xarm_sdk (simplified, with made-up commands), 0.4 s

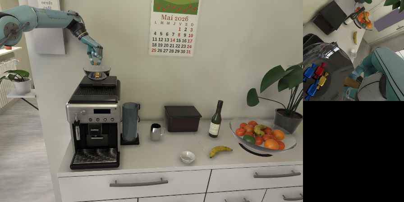R 617 567 470, 0 -21 -98, 100 0 0, 4, tips 15 33 124, 15 61 126, 6 44 65, -10 42 58, -22 41 52. Camera 760 -503 707, 15 91 -39, 99 -14 6
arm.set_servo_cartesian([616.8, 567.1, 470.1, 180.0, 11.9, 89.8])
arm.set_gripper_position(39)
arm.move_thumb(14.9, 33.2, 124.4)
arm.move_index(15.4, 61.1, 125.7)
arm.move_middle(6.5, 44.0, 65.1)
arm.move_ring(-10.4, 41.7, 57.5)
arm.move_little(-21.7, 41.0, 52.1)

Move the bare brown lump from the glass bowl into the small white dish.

arm.set_servo_cartesian([675.0, 531.7, 475.0, 177.4, 10.6, 90.3])
arm.set_gripper_position(0)
arm.move_thumb(15.0, 41.4, 122.5)
arm.move_index(16.3, 53.4, 123.6)
arm.move_middle(6.4, 44.0, 64.9)
arm.move_ring(-10.6, 41.9, 57.4)
arm.move_little(-21.2, 40.6, 52.1)
